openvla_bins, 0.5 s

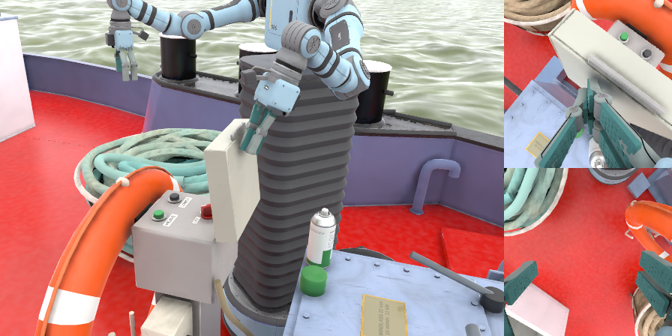R -415 -300 1427, -5 90 42, 50 39 -77, 120. L 0 -46 902, -41 88 23, -39 -40 83, 0. Camera 715, 5 -90 -43

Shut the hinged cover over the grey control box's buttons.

128 128 127 128 128 128 255 51 135 154 126 128 133 0
